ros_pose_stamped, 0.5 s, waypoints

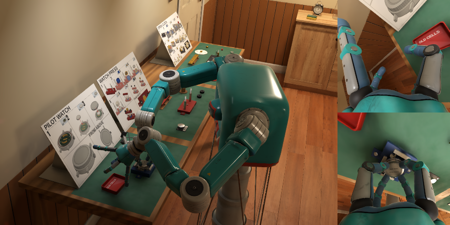R 429 85 49, 0 0 -100, -54 -84 0, 32, tips 0 -22 122, 24 0 122, 0 24 122, -23 0 122. L 549 268 148, 71 -1 -71, -21 -96 -20, 59, tips 0 36 117, 95 0 110, 0 -36 117, -95 0 110. Base. Camera 331 1489 1108, 0 -87 -50, -100 -3 5
right_pose: {position: {x: 0.4291, y: 0.0850, z: 0.0494}, orientation: {x: 0.960, y: -0.280, z: -0.001, w: 0.002}}
right_gripper: {position: 0.0320}
right_thumb: {thumb_x: 0.0000, thumb_y: -0.0217, thumb_z: 0.1216}
right_index: {index_x: 0.0245, index_y: 0.0000, index_z: 0.1222}
right_middle: {middle_x: 0.0000, middle_y: 0.0237, middle_z: 0.1221}
right_ring: {ring_x: -0.0232, ring_y: 0.0000, ring_z: 0.1224}
left_pose: {position: {x: 0.5493, y: 0.2675, z: 0.1475}, orientation: {x: -0.914, y: 0.136, z: -0.380, w: 0.051}}
left_gripper: {position: 0.0593}
left_thumb: {thumb_x: 0.0000, thumb_y: 0.0364, thumb_z: 0.1169}
left_index: {index_x: 0.0951, index_y: 0.0000, index_z: 0.1096}
left_middle: {middle_x: 0.0000, middle_y: -0.0363, middle_z: 0.1165}
left_ring: {ring_x: -0.0951, ring_y: 0.0000, ring_z: 0.1096}
base: {forward: 0.0000, left: 0.0000, turn_left: 0.000}

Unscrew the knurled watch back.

right_pose: {position: {x: 0.4291, y: 0.0850, z: 0.0459}, orientation: {x: 0.961, y: -0.278, z: -0.001, w: 0.001}}
right_gripper: {position: 0.0563}
right_thumb: {thumb_x: 0.0000, thumb_y: -0.0356, thumb_z: 0.1234}
right_index: {index_x: 0.0353, index_y: 0.0000, index_z: 0.1230}
right_middle: {middle_x: 0.0000, middle_y: 0.0359, middle_z: 0.1230}
right_ring: {ring_x: -0.0353, ring_y: 0.0000, ring_z: 0.1231}
left_pose: {position: {x: 0.5496, y: 0.2675, z: 0.1474}, orientation: {x: -0.914, y: 0.136, z: -0.380, w: 0.051}}
left_gripper: {position: 0.0597}
left_thumb: {thumb_x: 0.0000, thumb_y: 0.0369, thumb_z: 0.1173}
left_index: {index_x: 0.0970, index_y: 0.0000, index_z: 0.1085}
left_middle: {middle_x: 0.0000, middle_y: -0.0370, middle_z: 0.1167}
left_ring: {ring_x: -0.0970, ring_y: 0.0000, ring_z: 0.1085}
